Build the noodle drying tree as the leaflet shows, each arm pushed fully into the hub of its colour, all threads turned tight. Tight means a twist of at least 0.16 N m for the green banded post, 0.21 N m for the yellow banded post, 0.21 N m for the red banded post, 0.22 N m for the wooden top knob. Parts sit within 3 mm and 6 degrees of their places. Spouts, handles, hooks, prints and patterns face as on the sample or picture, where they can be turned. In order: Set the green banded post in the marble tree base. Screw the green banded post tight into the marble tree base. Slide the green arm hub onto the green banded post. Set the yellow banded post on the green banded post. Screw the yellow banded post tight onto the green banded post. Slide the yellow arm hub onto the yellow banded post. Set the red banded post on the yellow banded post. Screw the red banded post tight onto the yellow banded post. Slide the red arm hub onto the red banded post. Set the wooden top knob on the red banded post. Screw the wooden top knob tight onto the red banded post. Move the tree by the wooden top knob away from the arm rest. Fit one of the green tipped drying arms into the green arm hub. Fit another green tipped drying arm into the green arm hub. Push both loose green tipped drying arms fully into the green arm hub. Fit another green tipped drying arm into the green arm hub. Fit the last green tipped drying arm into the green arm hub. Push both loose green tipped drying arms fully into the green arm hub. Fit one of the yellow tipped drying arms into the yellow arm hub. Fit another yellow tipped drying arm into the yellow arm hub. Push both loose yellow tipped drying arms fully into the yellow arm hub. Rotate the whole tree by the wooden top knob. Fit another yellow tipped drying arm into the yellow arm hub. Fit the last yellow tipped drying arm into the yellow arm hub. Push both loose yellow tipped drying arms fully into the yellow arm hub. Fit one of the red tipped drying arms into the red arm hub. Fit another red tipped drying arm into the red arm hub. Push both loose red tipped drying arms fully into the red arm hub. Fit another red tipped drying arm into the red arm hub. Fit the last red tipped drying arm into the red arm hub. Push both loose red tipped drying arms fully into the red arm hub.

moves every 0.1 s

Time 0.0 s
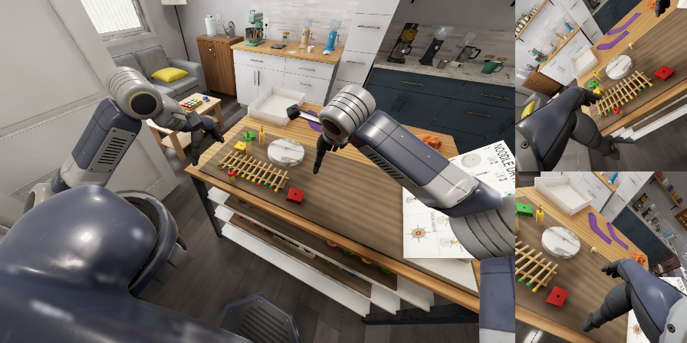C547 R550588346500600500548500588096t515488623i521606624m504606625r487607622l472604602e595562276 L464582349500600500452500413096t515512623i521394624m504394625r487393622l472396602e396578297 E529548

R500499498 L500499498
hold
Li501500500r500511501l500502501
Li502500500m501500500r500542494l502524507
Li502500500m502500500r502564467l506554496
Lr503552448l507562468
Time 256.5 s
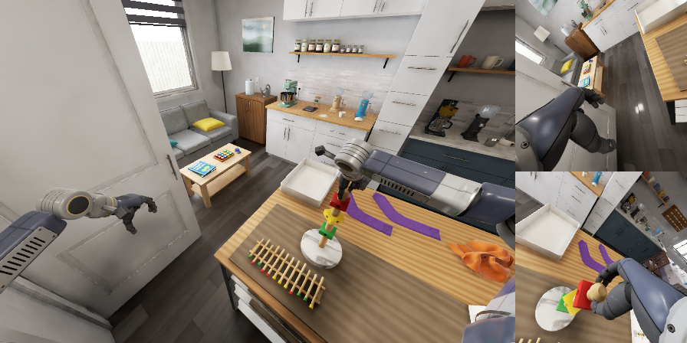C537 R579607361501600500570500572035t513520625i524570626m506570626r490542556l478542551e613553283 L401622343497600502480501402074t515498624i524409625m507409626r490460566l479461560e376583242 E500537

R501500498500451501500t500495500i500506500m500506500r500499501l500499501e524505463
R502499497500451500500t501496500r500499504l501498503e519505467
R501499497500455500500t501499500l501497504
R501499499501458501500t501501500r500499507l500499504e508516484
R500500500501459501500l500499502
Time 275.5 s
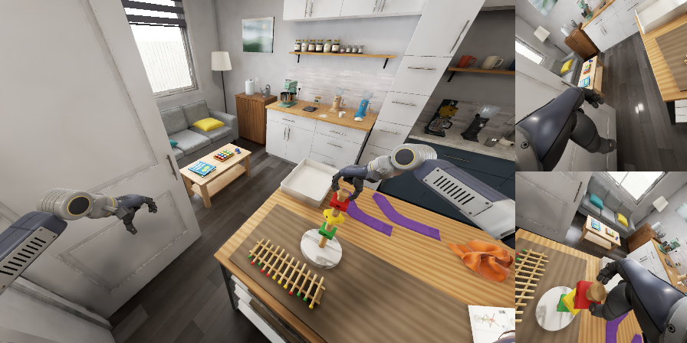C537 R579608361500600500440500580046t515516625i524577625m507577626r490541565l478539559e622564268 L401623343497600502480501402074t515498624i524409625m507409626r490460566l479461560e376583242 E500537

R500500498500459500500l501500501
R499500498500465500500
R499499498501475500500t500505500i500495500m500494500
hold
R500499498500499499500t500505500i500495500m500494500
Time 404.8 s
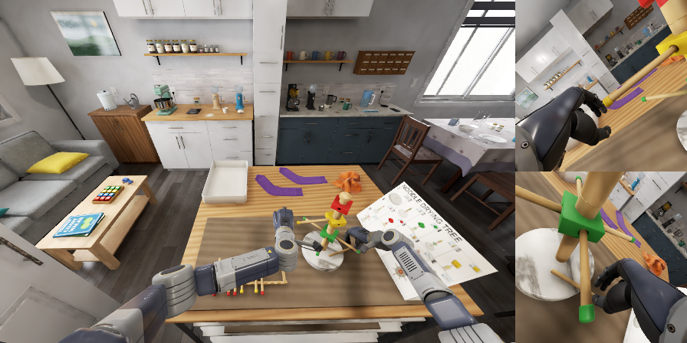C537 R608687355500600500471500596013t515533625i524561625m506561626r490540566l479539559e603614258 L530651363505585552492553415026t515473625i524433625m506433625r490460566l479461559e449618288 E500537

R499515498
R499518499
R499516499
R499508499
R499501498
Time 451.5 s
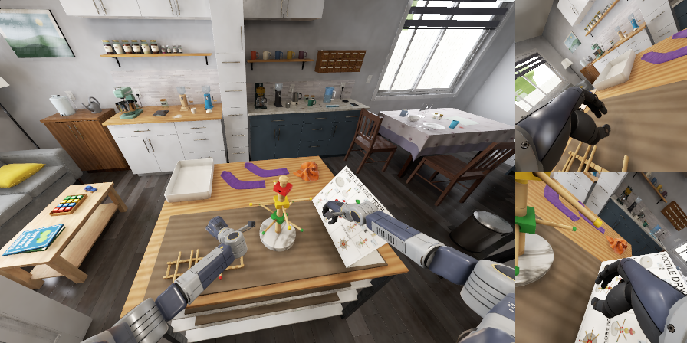C537 R581664375499600509489491599026t515527624i524568625m507567625r490540566l479539560e612590275 L452674366474592531564540434020t515470624i523436625m506436625r490459566l479461559e433628271 E500537

R466499484 L449521468495469494500t500497500
R475499489500501500500 L449520467496469493500t500499501i500502500m500502501
R488499494e498502502 L450520467496469493500t500498500i500502500m500501500
L451520467497469493500t500499500m500502500
R499499499 L453519469497470493500t500496499m500502499
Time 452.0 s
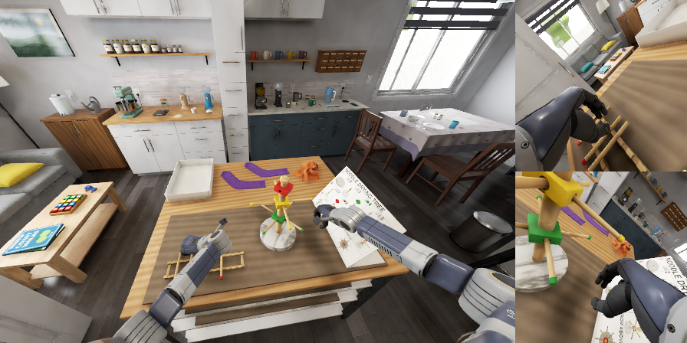C537 R572663370500600509490491599026t515527624i524568625m507567625r490540566l479539560e612593273 L425686348476597508595525480015t515467624i523438625m506438625r490459566l479461559e434631266 E500537

L456517471498473494500t499500500i500501500m500501500
L464513477499479495500t500497500m500501500
L475509483499485497500t500494498i500504499m500503499r500500497l500500498
L487504491499492499500t500501500i500501500m500500501r500501500l501500500
Lm500499501r500500501l500500501
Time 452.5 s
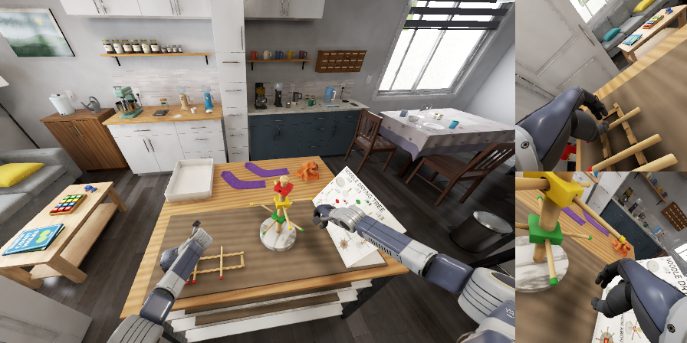C537 R571664370500600509490491599026t515527624i524568625m507567625r490540566l479539560e612593273 L410693337483599498598517514007t515463623i523441625m506441625r490460564l479461558e433630265 E500537

L500499499l500500501
Lt500502501
hold
hold
R499500498
hold
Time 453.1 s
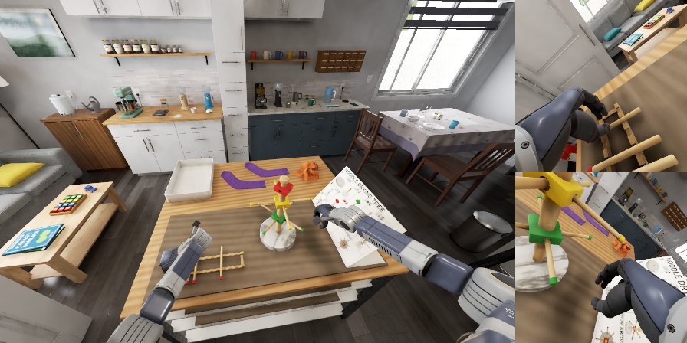C537 R571664370500600509490491599026t515527624i524568625m507567625r490540566l479539560e612593273 L409693337483598498597518514013t515467624i523440625m506439626r490460566l478461560e432630265 E500537

hold
hold
L501507499500500499500
L503515499
L503518499
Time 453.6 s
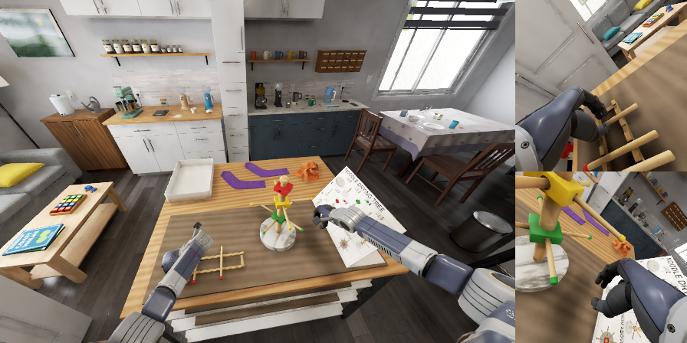C537 R571664370500600509490491599026t515527624i524568625m507567625r490540566l479539560e612593273 L410697337483599498598517514013t515467625i523440625m506439626r490460566l478461560e433630266 E500537

L501516499500501500500
L500509499
hold
hold
Lt500495500i500503500m500505500
Lt500494500i500504500m500506500
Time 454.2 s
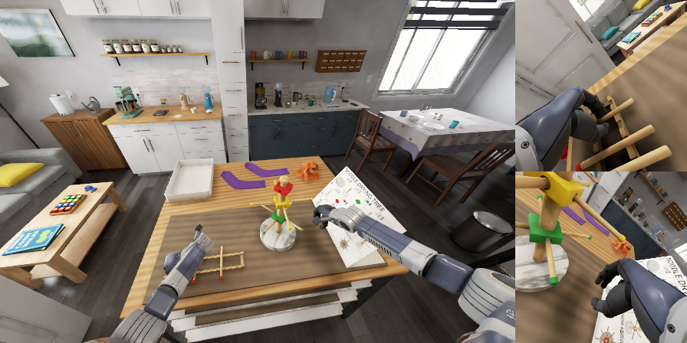C537 R571664370500600509490491599026t515527624i524568625m507567625r490540566l479539560e612593273 L410700337483599498598517513013t515467625i523440625m506439626r490460566l478461560e433630267 E500537

Li500504500m500506500
Lt500499500i500501500m500502499
L500500499t501494498i500502499m500503498r500500499
Lt501490496i499504498m499505497r500500497l501500497
Lt501488496i499505498m499506497
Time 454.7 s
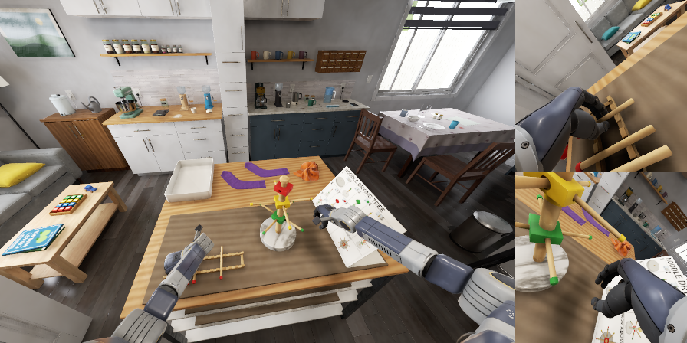C537 R571664370500600509490491599026t515527624i524568625m507567625r490540566l479539560e612593273 L411701337483599498598517513006t515463625i524442625m507443626r490459566l478461559e433630267 E500537

Lr500500497
Lm500507497r500500497l501500498
Li500502499m500503499r500500497l500500498
Lr500500497l500500498
Lt499502502i501501501m500502501r500500505l500500504
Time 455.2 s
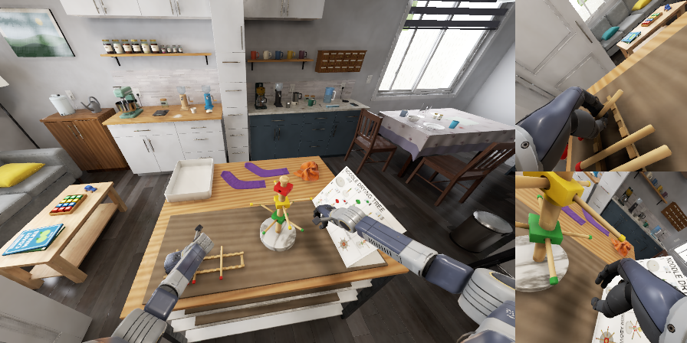C537 R571664370500600509490491599026t515527624i524568625m507567625r490540566l479539560e612593273 L411700337483599498598517513000t516456622i523446624m506448624r490460561l479461555e433630267 E500537

hold
L499498499t499510502i500494501m500492501r500501503l500501503
L499491499t500510500m500491500r500500501l500500501e496499500
L500484498t500508500e495499498
L500482498
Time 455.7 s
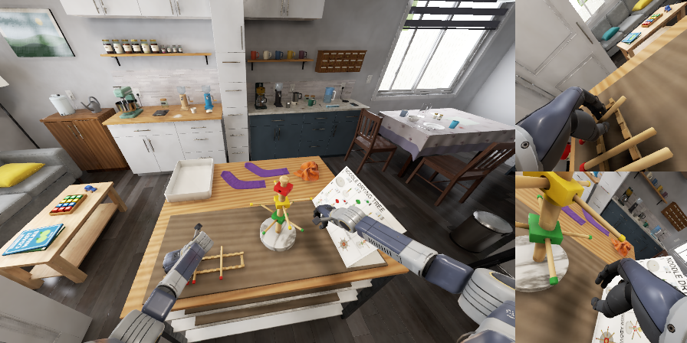C537 R571664370500600509490491599026t515527624i524568625m507567625r490540566l479539560e612593273 L411697337483599498598517513011t515466624i523440625m506440625r491460565l479461559e432630266 E500537

L499483498
L499490499
hold
hold
hold
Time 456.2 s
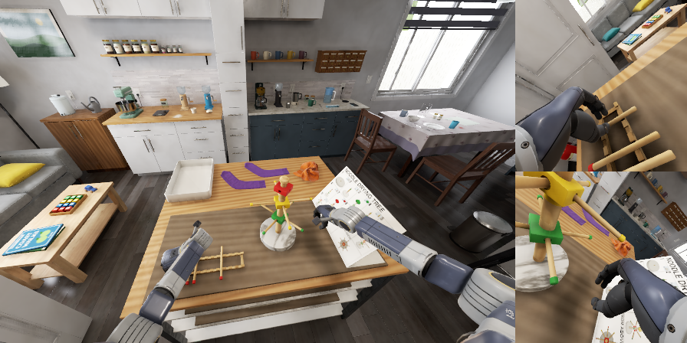C537 R571664370500600509490491599026t515527624i524568625m507567625r490540566l479539560e612593273 L410693337483599498598517513013t515467624i523439625m506439625r491460566l479461559e432630265 E500537

L499507496
L499515493500499500500
L499517494
L499515497
L499509499
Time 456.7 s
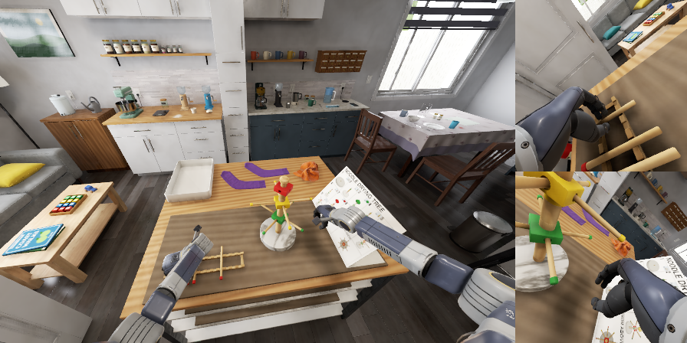C537 R571664370500600509490491599026t515527624i524568625m507567625r490540566l479539560e612593273 L410700335483599497598517514013t515467624i523439625m506439625r491460566l479461559e433630266 E500537

hold
hold
Lt500495500i500504500m500504500
L500500498i500505500
Lt500495500i500505500m500505500
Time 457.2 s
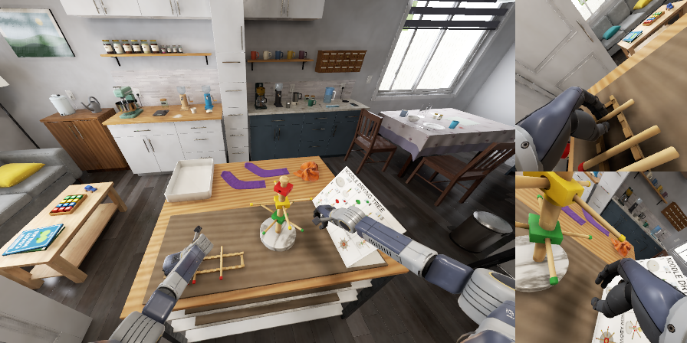C537 R571664370500600509490491599026t515527624i524568625m507567625r490540566l479539560e612593273 L410700335483599498598517514008t515464625i524442626m506442625r491460566l479461559e433630266 E500537

Lt500499500i500501500m500501500
Lt500495498i499502499m500502499
Lt501490496i499504498m500503498r500500497l500500498
Lt501488496i499505498m500505498
Ll501500497
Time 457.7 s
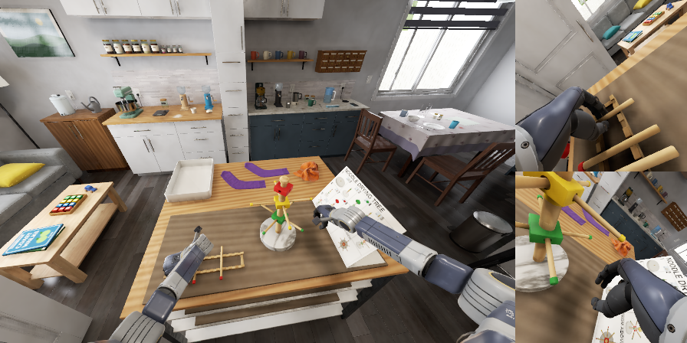C537 R571664370500600509490491599026t515527624i524568625m507567625r490540566l479539560e612593273 L410701335483599497598517514005t515462624i523443625m506442625r491460564l479461558e433630266 E500537

Li499506498m500505498r500500497
Ll501499497
Lm499505497r499500497
Li499505498r499500497l500500498
Ll500500498
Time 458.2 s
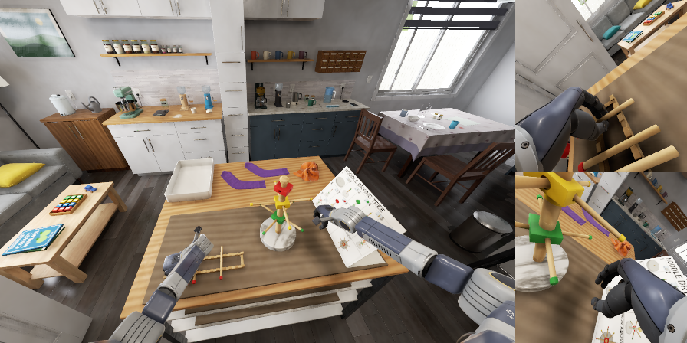C537 R571664370500600509490491599026t515527624i524568625m507567625r490540566l479539560e612593273 L410701335483599498598517514000t515459623i523445624m506445624r490460560l479460554e433630266 E500537

R500499497500501500500 L499497499m500503499r500499497l500500498
R501500486500507500500 L499488499l500499498
R501501474500513500500 L501479499500501500500t500504502i501499501m501499502r500500508l500501507
R498501463500520500500 L506473503500505500500t500502502i501501501m500501502
R492503457500524500500e489534471 L512471509500510501500m500502502
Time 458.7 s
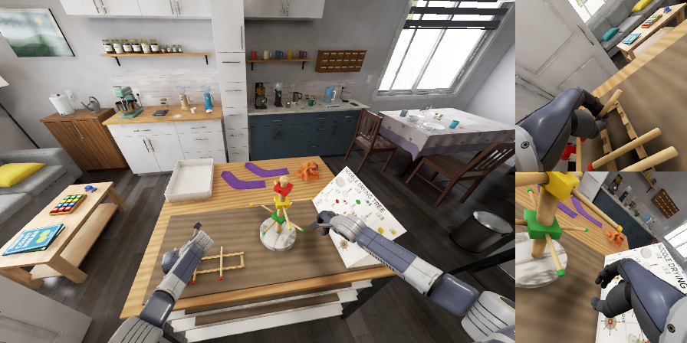C537 R571665360501600508509492599026t515527624i524568625m507567625r490540566l479539560e611602263 L411693336483599498598517510000t515458624i524445625m506446625r490460564l479461558e432631263 E500537

R481506460500523500500 L522469518501517501500t500498501i500503501m500504501
R469509465500520499500 L531466526501524502500t500499500i499500500m500501500
R456512473500517499500 L535464531501528502500t500493498i499503499m500503498r500500499l500499499
R446514479499514500500e462527514 L537463532501529502500t501488496i499506498m500506497r500500497l501500497e494495509
R440516481499512500500e458523521 L537462531501529502500t501488496i499506498
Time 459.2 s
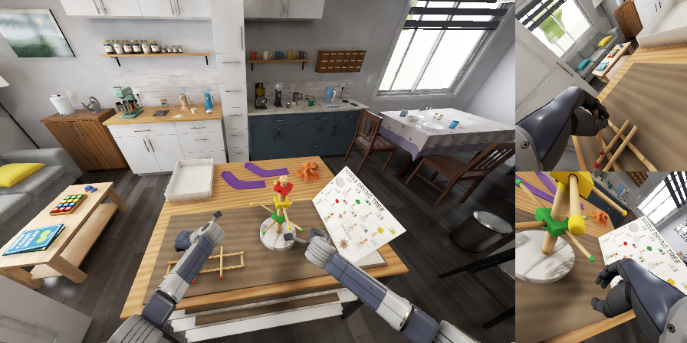C536 R553670343504600508544491590026t515527624i524568625m507567625r490540566l479539560e596620260 L428674351481598508592521467000t515456624i524448625m506449625r490460565l479461559e431630265 E500537

R439516483500510499500e454520522 L535462530501529502500m499506497r500500497l501499497
R440516483500510499500e452516522 L535463529501529501500r500500497l501499497
R442515483500510500500e452510524 L535463529502528501500r500500497
R453512486500507500500e462504521 L529471523502523501500r500500497l500500498
R477505493500503500500 L514486511501511500500r500500497l500500498
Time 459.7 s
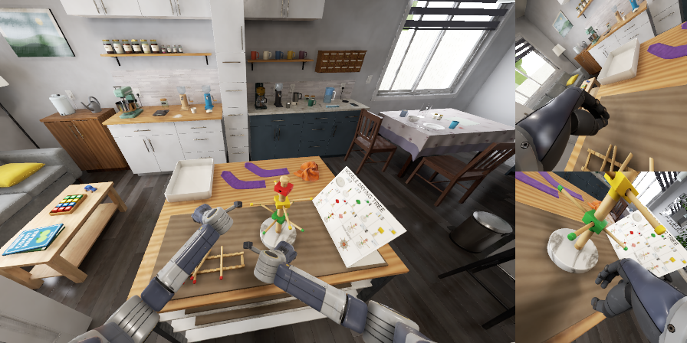C537 R524677336506600507559491581026t515527624i524568625m507567625r490540566l479539560e572627271 L446655366484597518566524429000t515456624i524448625m506449625r490460561l479460555e429626273 E500537

Ll500500498
Lr500499498l500499498
R501499498500500500500 L501499498500500500500t500495498i499503499m500503499r500499498l500499498
Lt500497499i500502499m500502499r500498499l500499499
R500500499 Lr499498501l500500501
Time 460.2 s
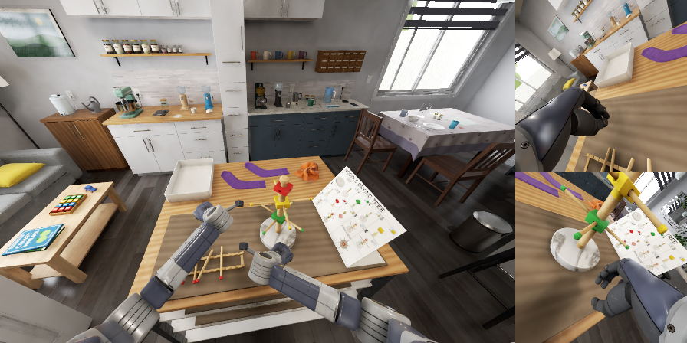C537 R521678335506600507560491579026t515527624i524568625m507567625r490540566l479539560e571627272 L448654368485597519562524425000t515456624i523448625m506449625r490459557l479459552e428626273 E500537

R506500500500505500500 L497506494500494500500t500498499i500500499m500500499r500500501
R514500500500512500500 L493516487500487499500t500504500i500496500m500495500r500501504
R522499499500519500500 L489528479499479499500t500509500i501493500m500491500r500501503l500501503
R528499499500525500500 L484537472499471499500t500510500i501493500m500492500r500501507l500501503
R527500499500524500500 L482541468499467498500i500495500
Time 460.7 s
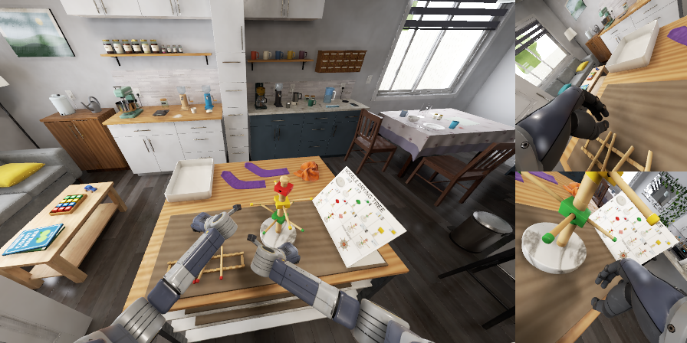C537 R530678335508600505579491560026t515527624i524568625m507567625r490540566l479539560e569628271 L443665360482597513582522447007t515464624i525442625m506441625r490460562l478460555e433628271 E500537

R521500499500518500500 L481543467499466498500l500500502
R512499499500511500500 L481543468499466498500
R505499499 L482542468499467498500l500500502
Re502498504 L485534473499472498500
L488525480499479499500l501500502
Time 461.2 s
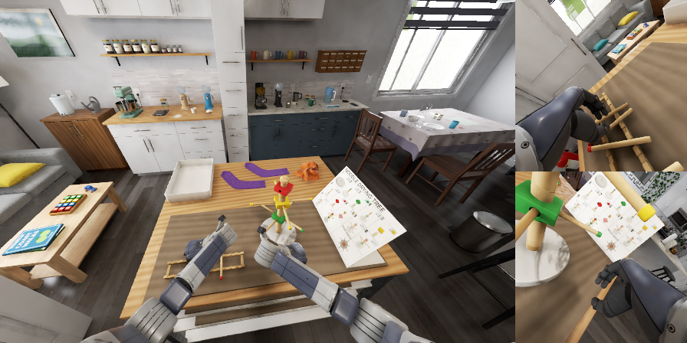C537 R536678335508600503589491544026t515527624i524568625m507567625r490540566l479539560e569628271 L433688342482598500598518504012t515467624i524440625m506440625r490460566l478460558e439629272 E500537

L493514488500488499500l501501502
Ll501500501
L500500498500499500500l500500501
hold
hold
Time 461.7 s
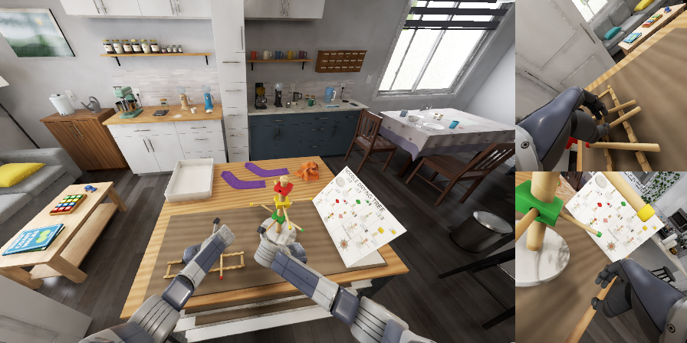C537 R536678335509600503589491545026t515527624i524568625m507567625r490540566l479539560e569627272 L431692339483598497597518515012t515467624i524440625m506440625r490460566l478461560e440628273 E500537

hold
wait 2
R502500499
hold
hold
R500499499 L500508499
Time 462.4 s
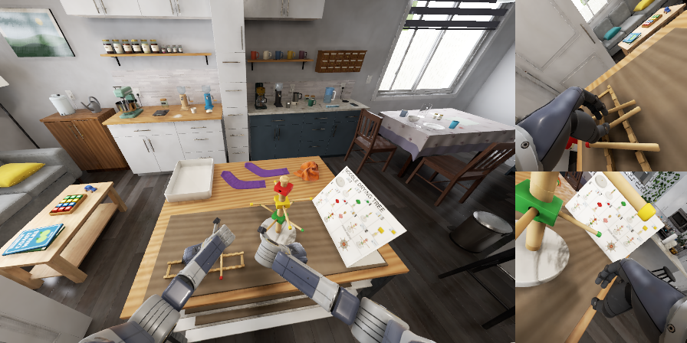C537 R537678335509600503589491545026t515527624i524568625m507567625r490540566l479539560e569627272 L431692340483598498597518515012t515467624i524440625m506440625r490460566l478461560e440628273 E500537

L500517499
L500519499
L500516499
L500509499
L500502499500500499500
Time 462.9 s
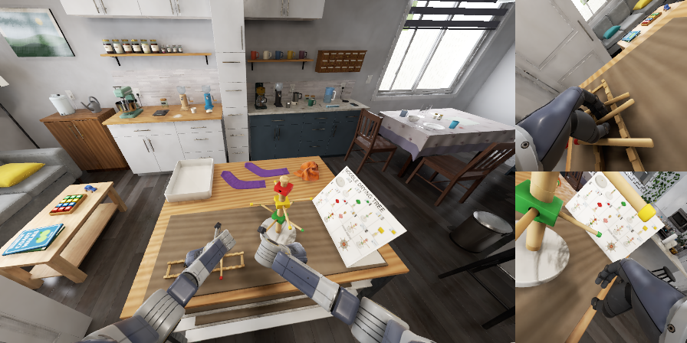C537 R537678335509600503589491545026t515527624i524568625m507567625r490540566l479539560e569627272 L431700339483598497597518515012t515467624i524440625m506440625r490460566l478461560e442627276 E500537

hold
Lt500497500i500503500m500503500
Lt500496500m500504500
Li500504500m500504500
Lt500496500i500504500m500505500
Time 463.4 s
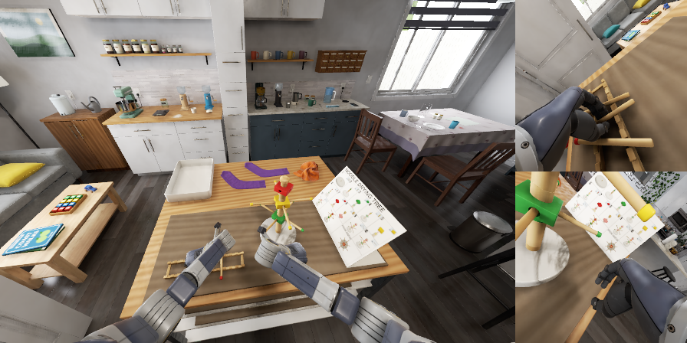C537 R537678335509600503589491545026t515527624i524568625m507567625r490540566l479539560e569627272 L431700340483599497597517515007t515465624i524442625m506443625r490460566l478461560e442627276 E500537

Lt500499500i499500500m500501500
Lt500495498i499501499m500502498r500500499l500500499
Lt501491497i499503499m500503498r500500497l500500497
Lt501489496i499504498m500505497l501500497
Lt501491497r500500497
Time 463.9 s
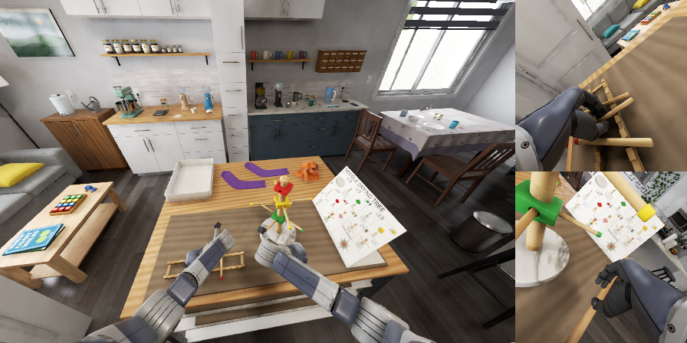C537 R537678335509600503589491545026t515527624i524568625m507567625r490540566l479539560e569627272 L431700340483599497597517515004t516462623i524443625m506443625r490460563l479460557e442627276 E500537

Li499505498m500505498r500500497l501499498
Lt500495498l501500498
Lt500497499i500502500r500500497l500500498
Lt499503503i501500502m500501502r500500505l500501504
hold
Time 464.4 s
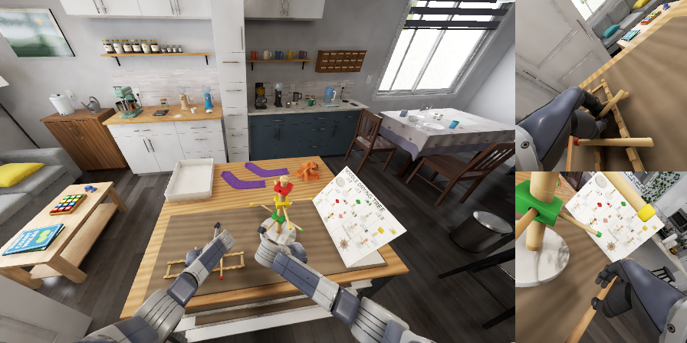C537 R537678335509600503589491545026t515527624i524568625m507567625r490540566l479539560e569627272 L431700340483599497597517515000t516458623i524446625m506447625r491460563l479461557e442627276 E500537

Lt499501502i500503501m500502501
L500498499t500506500i500496500m500494500
L500491499t500508500i500493500m500491500e496498501
L500484498e493500499
L500481498i500496500
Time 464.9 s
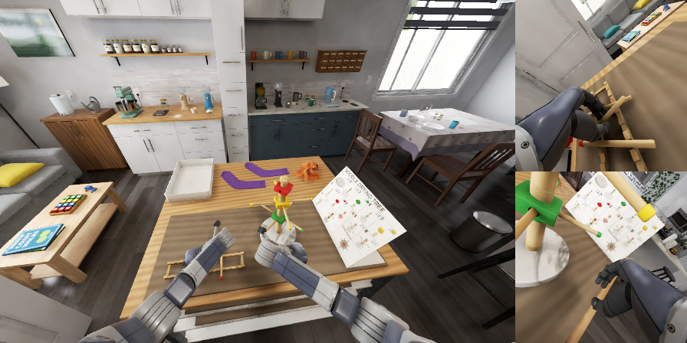C537 R537678335509600503589491545026t515527624i524568625m507567625r490540566l479539560e569627272 L431696339484599497597517515012t515467624i524440626m506440625r490460566l479461559e440627275 E500537

L500483499
L500489499
hold
hold
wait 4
L501499499
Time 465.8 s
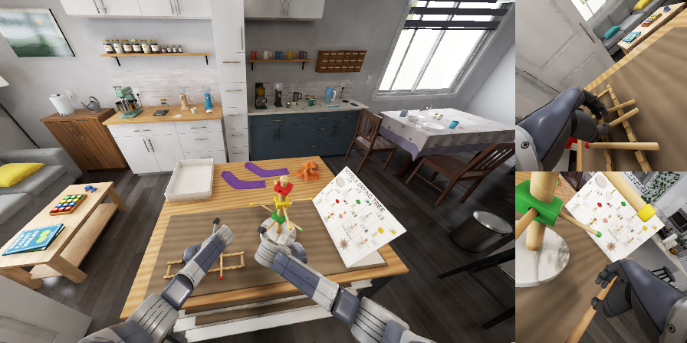C537 R537678335509600503589491545026t515527624i524568625m507567625r490540566l479539560e569627272 L431692339483599497597517515013t515467624i524440625m506439625r490460566l479461559e439628274 E500537

hold
hold
hold
L500508497500502501500
L500516495
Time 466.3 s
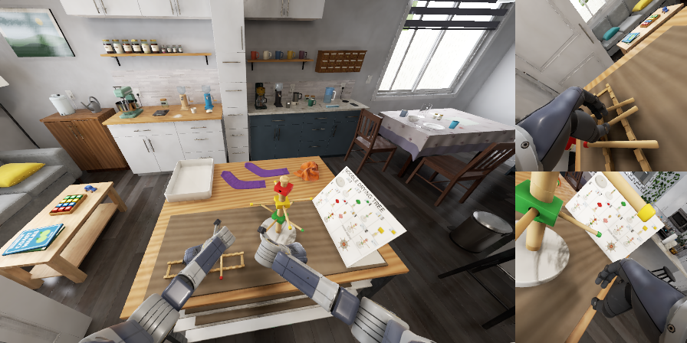C537 R537678335509600503589491545026t515527624i524568625m507567625r490540566l479539560e569627272 L431695339483598497598518513013t515467624i524440625m506439625r490460566l479461559e440628274 E500537

L500518496500502500500
L500515498
L500509498
hold
hold
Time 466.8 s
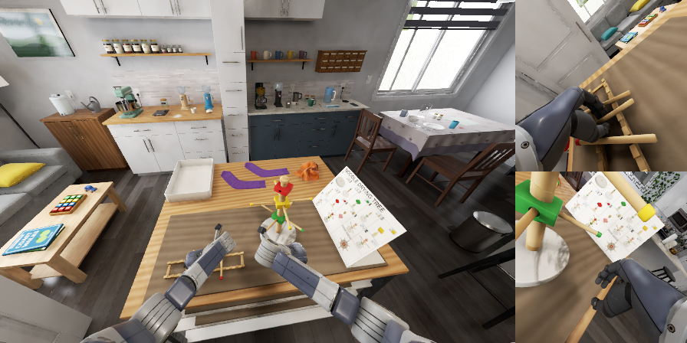C537 R537678335509600503589491545026t515527624i524568625m507567625r490540566l479539560e569627272 L431701338483598498598517512013t515467624i524440625m506439625r490460566l479461559e441628274 E500537

Lt500495500i500505500m500504500
Lm500505500
Lt500495500i500506500m500505500
Lt500499500i500501500m500505500
Lt500496499i499503499m500501499
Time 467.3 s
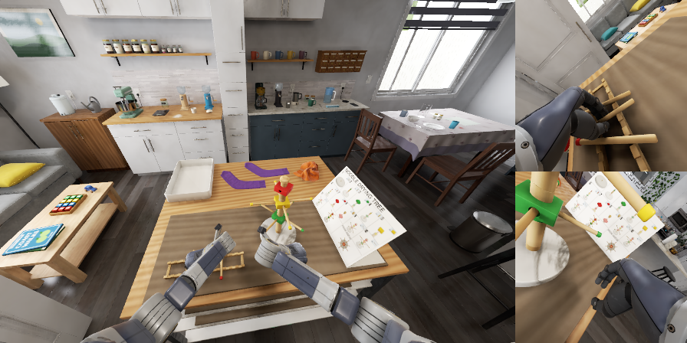C537 R537678335509600503589491545026t515527624i524568625m507567625r490540566l479539560e569627272 L431701338483598498598517512006t515465625i524443626m506444626r490460566l479461559e441628274 E500537

Lt501491497i499504498m500503498r500499498l500500498
Lt501486495i499506497m499504497r500500497
Lt501488496i499506498l501500497
Li499504499m500503499r500500497
Lm500502499r500500497l501499497
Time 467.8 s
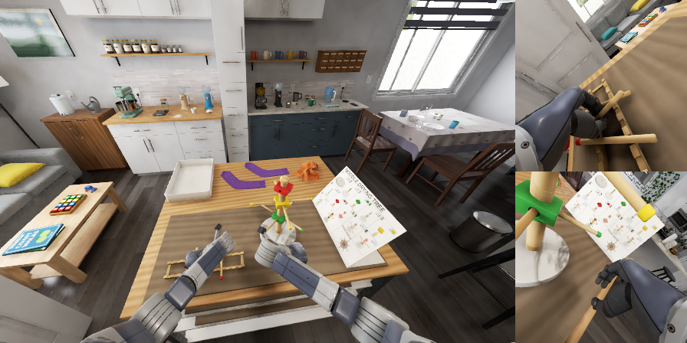C537 R537678335509600503589491545026t515527624i524568625m507567625r490540566l479539560e569627272 L431701338483598498598517512000t515456622i523447625m506447624r491460562l479461556e441628274 E500537

Lt500502502i500503501m501502502r499500503l500500503
hold
Lt500500501m500502501
Lt500498499i500503499l500500501
Lt500492498i499506498m499504498r500499498l500500499
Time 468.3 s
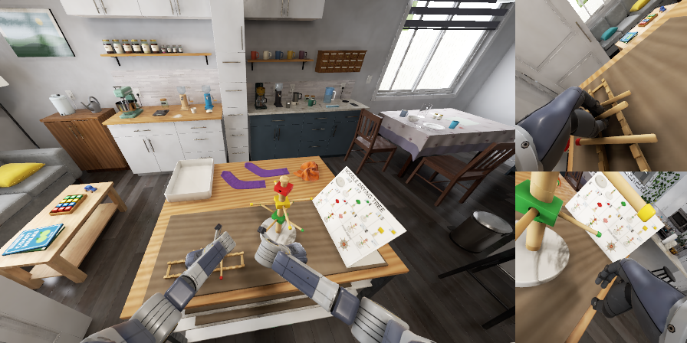C537 R537678335509600503589491545026t515527624i524568625m507567625r490540566l479539560e569627272 L431701338483598498598517512000t515459624i524449626m506449625r490460566l479461559e441628274 E500537

L500498499t501490497r500500498l500500498
L500491499t500495498i499502499m500501499
L500484499t500504500i500495500m500494500r500500501l501500500
L500482499t500509500i500490500m500490500r500500502l500500502
L500483499t500509501i501490501
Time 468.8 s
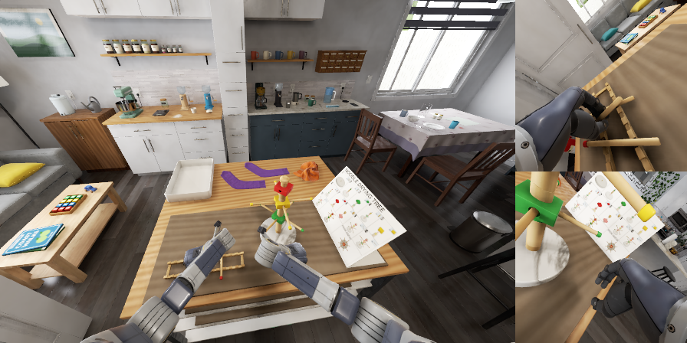C537 R537678335509600503589491545026t515527624i524568625m507567625r490540566l479539560e569627272 L432695338483599498598517512000t515461624i524446625m506444625r490460565l479461558e440629272 E500537

L500489499i500494500l500500501
hold
hold
hold
hold
L500500498
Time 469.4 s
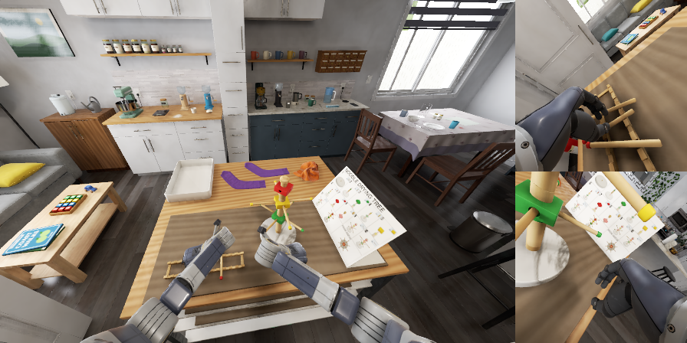C537 R537678335509600503589491545026t515527624i524568625m507567625r490540566l479539560e569627272 L432693339483598498598517512012t515467625i524440625m506439625r490460566l478461559e439629272 E500537

L500507497500499500500
L500514497
L500517498
L500515498
L501509499
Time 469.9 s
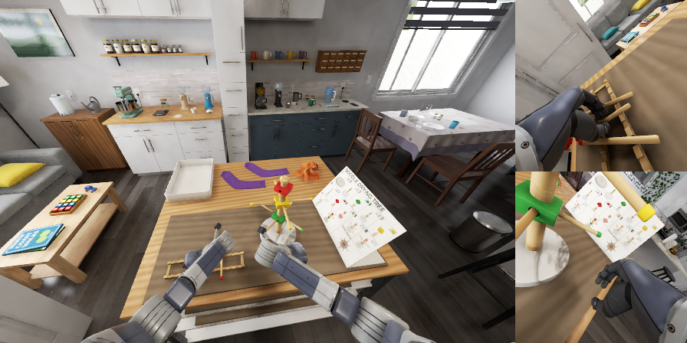C537 R537678335509600503589491545026t515527624i524568625m507567625r490540566l479539560e569627272 L432700338483598497598517513012t515467625i524440625m506439625r490460566l478461559e441628273 E500537

hold
hold
Lt500494500i500505500m500504500
hold
Lt500494500i500506500m500505500
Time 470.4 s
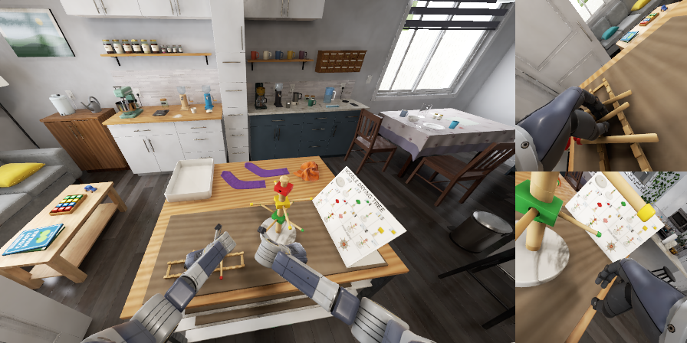C537 R537678335509600503589491545026t515527624i524568625m507567625r490540566l479539560e569627272 L432700338483598497598517513007t515464625i524442626m506442625r490460566l478461559e441628274 E500537

Lt500497499i499502499m501500500
Lt501493497i499504498m500502498r500500499
Lt501488496i498506498m500504498r500500497l501500497
Lt501487496i499506498m499505498
Lt501488496m500505498r500500497
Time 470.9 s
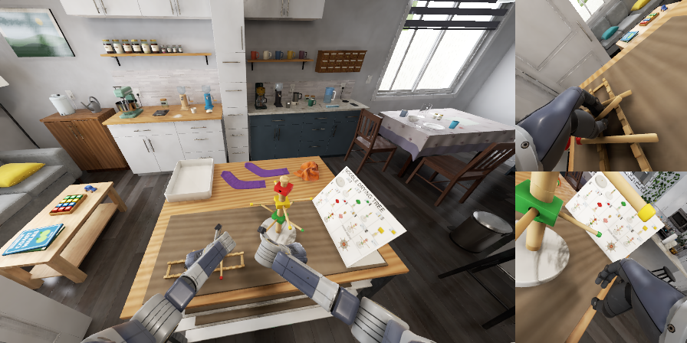C537 R537678335509600503589491545026t515527624i524568625m507567625r490540566l479539560e569627272 L432700338483598497598517513000t515456623i523446625m506445624r490460563l479461557e441628274 E500537

Lt501494498i499504499m500503499r500500497l501499497
Lt500503502i500502501m501500502r500500503l500500503
Lt500502502i500503501m500502502
Lm500503501
Lt500498499i500503499m500501499
